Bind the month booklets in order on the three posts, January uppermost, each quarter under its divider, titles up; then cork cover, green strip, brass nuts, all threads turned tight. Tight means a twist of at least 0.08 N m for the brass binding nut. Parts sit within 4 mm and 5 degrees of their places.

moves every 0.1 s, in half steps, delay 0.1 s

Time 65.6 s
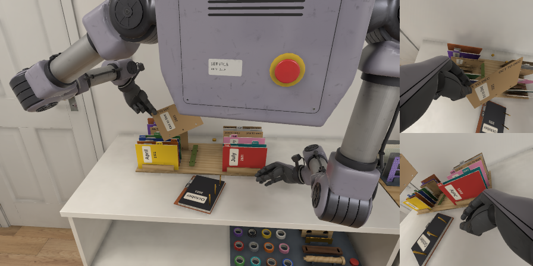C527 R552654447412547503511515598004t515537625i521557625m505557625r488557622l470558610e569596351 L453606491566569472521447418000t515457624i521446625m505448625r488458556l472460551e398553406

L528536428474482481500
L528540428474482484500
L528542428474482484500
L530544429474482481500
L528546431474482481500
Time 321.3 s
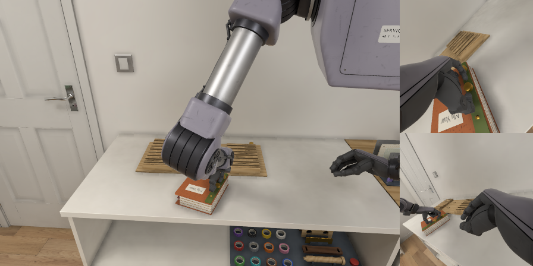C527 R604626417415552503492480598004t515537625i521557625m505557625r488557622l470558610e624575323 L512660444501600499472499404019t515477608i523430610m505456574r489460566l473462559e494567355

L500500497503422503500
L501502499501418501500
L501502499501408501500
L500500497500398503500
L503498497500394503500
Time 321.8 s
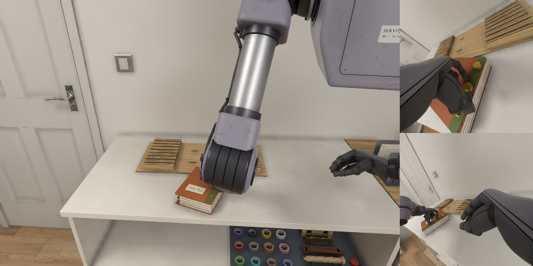C527 R604626417415552503492480598004t515537625i521557625m505557625r488557622l470558610e624575323 L512660443501600500549499413019t515477608i523430610m505456574r489460566l473462559e512573350

L501500499499396501500
L503500497500394500500
L503500497499398501500
L503502497499394501500
L504500498497394500500
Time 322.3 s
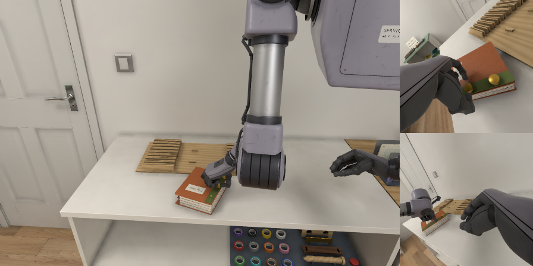C527 R604626417415552503492480598004t515537625i521557625m505557625r488557622l470558610e624575323 L512660443501600501600499492019t515477608i523430610m505456574r489460566l473462559e530581362

L504500498497396500500
L504500501497408500500
L504500501497426500500
L503500500496450499500
L501500499496478499500
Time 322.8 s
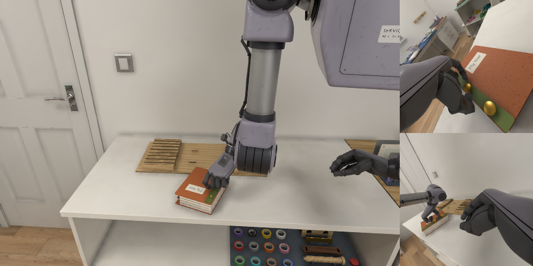C527 R604626418415552503492480598004t515537625i521557625m505557625r488557622l470558610e624575323 L513660443500600501571500570019t515477608i523430610m505456574r489460566l473462559e530586383

hold
hold
hold
L501502501t500498500i500503500
L501504501501500499500t500496500i499505500
L501506501
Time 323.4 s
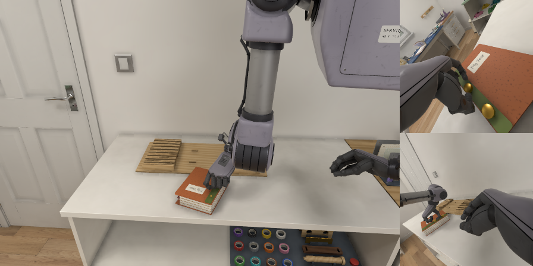C527 R604626417415552503492480598004t515537625i521557625m505557625r488557622l470558610e624575323 L513660442500600500569500572018t515476608i523431610m505456574r489460566l473462559e530586384

Lt500497500i499505500
Li499505500
Lt500499500i499505500
Lt500498500i500505500
Lt500497500i500500499
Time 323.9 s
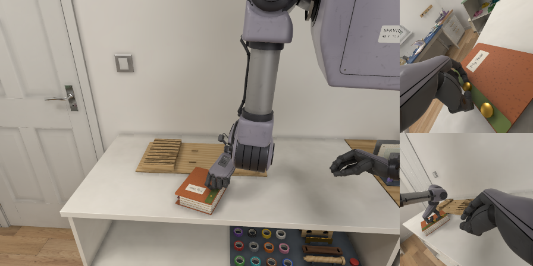C527 R604626417415552503492480598004t515537625i521557625m505557625r488557622l470558610e624575323 L513661443500600500569500572009t515472609i522439610m505456574r489460566l473462559e530586385

Lt500500499i500501499
Lt501496498i500506497m500500499r500500499l500500499
L500502500500502500500t501492496i499511495m500500497r500500497l500500497
L500500500500504500500t501490496i499511494
L500500500500520500500t501489496i499511494m500500497r500500497
L500500500500542500500t501491498i499509496m500500497r500500497l500500498
L500500500500570500500t501495499i499506498m500500497l500500498
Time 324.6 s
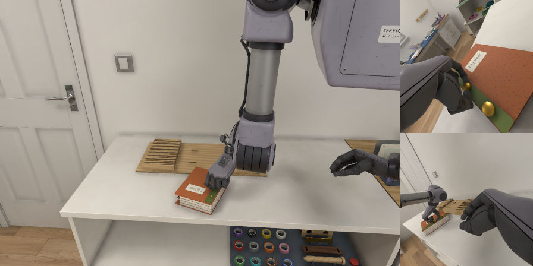C527 R604626418415552503492480598004t515537625i521557625m505557625r488557622l470558610e624575323 L513661443501600500577500564007t515470608i522440609m505456570r489460563l473462556e530586383

L499500501501592501500t502494498i500508497m500500497r500500497l500500498
L497500500503602500500t502493497i499509495m500500497r500499497l500499498
L497500500501606499500t502491496i499510494m500500497l500499498
L499500501501606501500t501490496i499511493m500500497r500499497l500499498
L497500503501606501500t501489496i499512493m500500497r500499498l500499498
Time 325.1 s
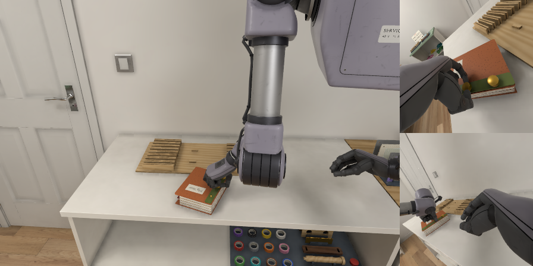C527 R604626418415552503492480598004t515537625i521557625m505557625r488557622l470558610e624575323 L512661443501600499598499482007t515470608i522440610m505456566r488459558l473461553e531582365

L497500503503606500500t502489496i499513493m500499498
L497498503503604500500r500499499l500499499
L499498501501606499500m500499499r500499499
L500498503501602499500
L500498503501592499500
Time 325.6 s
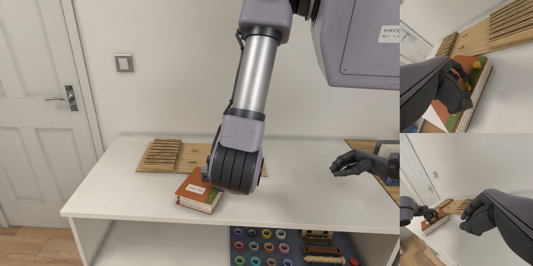C527 R604626418415552503492480598004t515537625i521557625m505557625r488557622l470558610e624575323 L512661444500600499540499408007t515469608i522441610m505455563r488457556l472460551e515574351

L500498503501580499500
L500498503501574499500
L500498503501572499500
L500498503501574499500
L501498501500578500500
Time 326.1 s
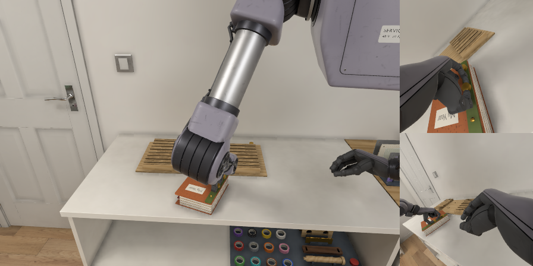C527 R604626417415552503492480598004t515537625i521557625m505557625r488557622l470558610e624575323 L512661444500600500468500405007t515470608i522441610m505455562r488457556l472460551e499569354

L501498501500582500500
L503498503499590499500
L503498503499596499500
L504498501499602499500
L504496501499604499500
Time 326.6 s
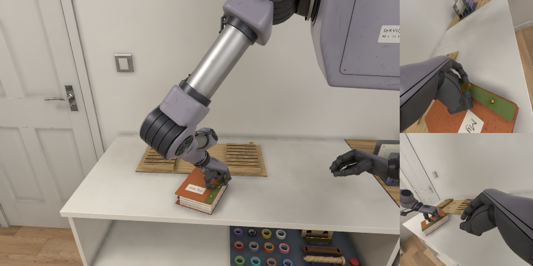C527 R604626417415552503492480598004t515537625i521557625m505557625r488557622l470558610e624575323 L513662444499600501405500468007t515470608i522442609m505455562r488457556l472460551e481566374

L503496500497606497500
L503498500497608500500
L501498499497604500500
L503498497497602500500
L501496499499582501500
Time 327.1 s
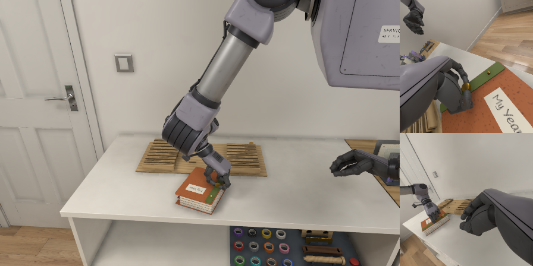C527 R604626418415553503492480598004t515537625i521557625m505557625r488557622l470558610e624575323 L514662444501600501415500553007t515470608i522442609m505455562r488457556l472460551e490574388

L501496499497562503500
L499498499497532503500
L500496500
L500496500499502501500
hold
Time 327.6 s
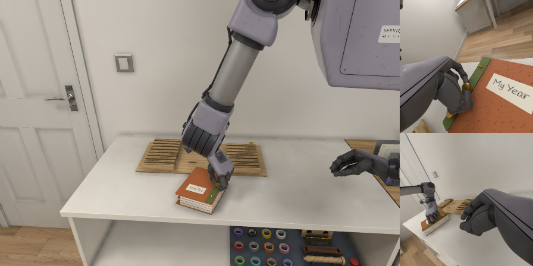C527 R604626417415552503492480598004t515537625i521557625m505557625r488557622l470558610e624575323 L514661444501600501440500580007t515470608i522442610m505455562r488457556l472460551e500580393

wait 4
L499496501
hold
hold
Lt501494497i499506497
Lt501500500i500501500
L500494500500498500500t500501500i500499500
L500492500500494500500
L499494501500478500500t500500499i500500499
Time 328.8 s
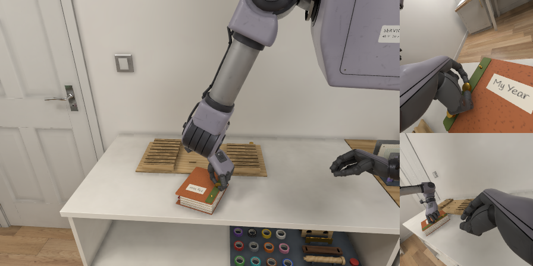C527 R604626417415552503492480598004t515537625i521557625m505557625r488557622l470558610e624575323 L514661444501600500440500580010t515472609i522440611m505455562r488457556l472460551e500579393

L499496501500458500500t500501500i500500499
L499498501500430500500t500505500i500496499m500500501
L497498503500408500500t500508501i501489499m500501505r500502505l500501504
L496498502500400500500t500505500i501489499m500501506r500503506
L499498501501396499500t501501500i501494500m500500506r500502508l500501504
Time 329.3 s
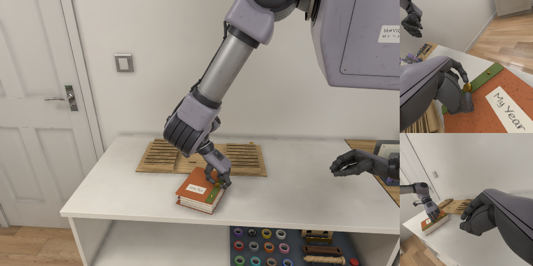C527 R604626418415552503492480598004t515537625i521557625m505557625r488557622l470558610e624575323 L514660444500600500409500542016t515476609i522435610m505455564r488458556l472460552e488573388

L499500501501396499500i500500501m500500506r500501506l500501504
L497500500501394499500i500502501m500501505r500500504l500501504
L496500499501394499500t500499500m500501504
L497500497501396499500l500501502
L497500497503402500500
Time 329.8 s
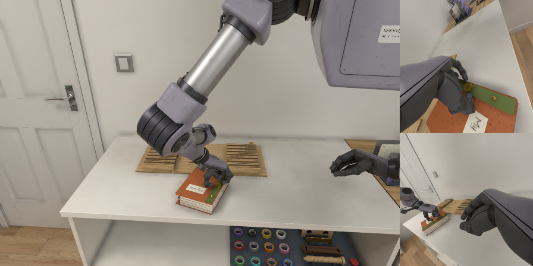C527 R604626418415552503492480598004t515537625i521557625m505557625r488557622l470558610e624575323 L513660445500600499414499449019t516477609i523430610m505457573r489460565l473462558e480564370

L499500499503410500500
L500500500503418500500
L501500499501422501500
L500500497501424501500
L500502497503424503500
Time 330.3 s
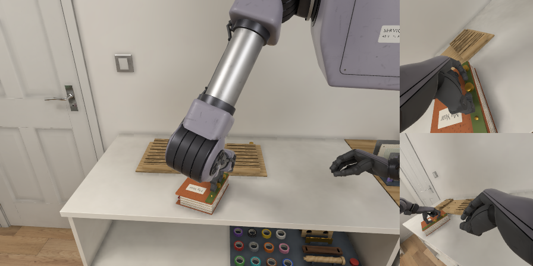C527 R604626417415552503492480598004t515537625i521557625m505557625r488557622l470558610e624575323 L512659444501600499486499401018t516477609i523431610m505457574r489460565l473463559e501569352

L501502496500418503500
L503502497500408503500
L501500499501398501500
L501500499501396501500
L501500499499396501500
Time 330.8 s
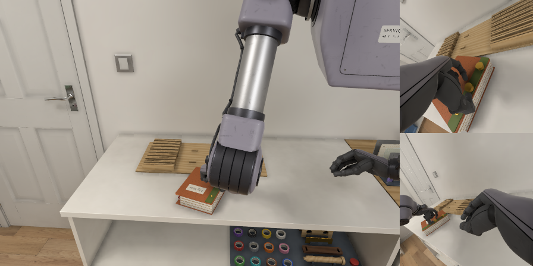C527 R604626417415552503492480598004t515537625i521557625m505557625r488557622l470558610e624575323 L512660443501600500558500418018t516477609i523431610m505457574r489460565l473463559e517574351

L503500497499394501500
L503500497499394501500
L503500497497394500500
L504500498497398500500
L506500500497398500500
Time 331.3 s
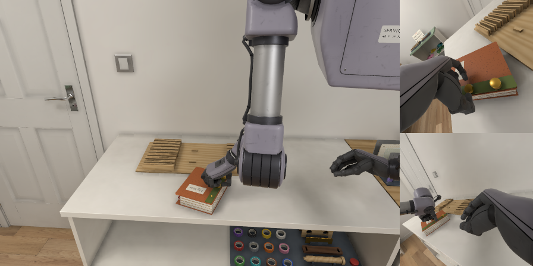C527 R604626417415552503492480598004t515537625i521557625m505557625r488557622l470558610e624575323 L512660443501600502600499503018t516477609i523431610m505457574r489460566l473463559e531583366

L504500498496406499500
L503500500496426499500
L503500500496452499500
L503500500497478500500
hold
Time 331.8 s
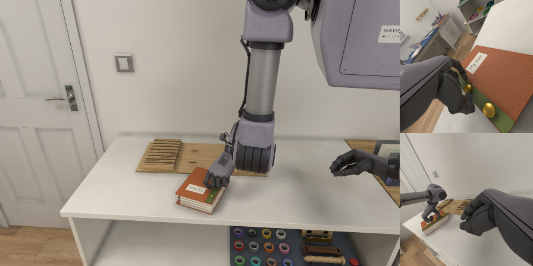C527 R604626418415552503492480598004t515537625i521557625m505557625r488557622l470558610e624575323 L513660443500600501571499570018t516477609i523431610m505457574r489460566l473463559e530586383

hold
hold
hold
L501502499
hold
L500502500
